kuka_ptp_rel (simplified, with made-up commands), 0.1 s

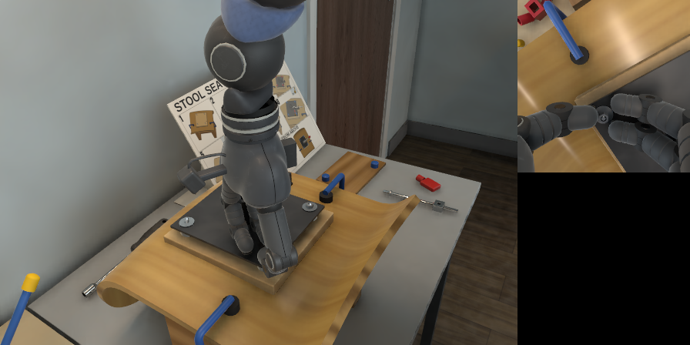R joints -5 132 -3 131 -55 25 -136, 499 -515 232, 0 -1 -100, 9 -100 1, 11, tips 0 -18 158, 15 16 160, -15 16 160. Torso joints 599. Base. Camera 601 -107 625, -21 -81 -54, -95 29 -7

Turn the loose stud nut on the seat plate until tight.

PTP_REL {A1 -0.07, A2 0.09, A3 0.08, A4 0.02, A5 -0.05, A6 0.08, A7 -0.12}
GRIP(11.3)
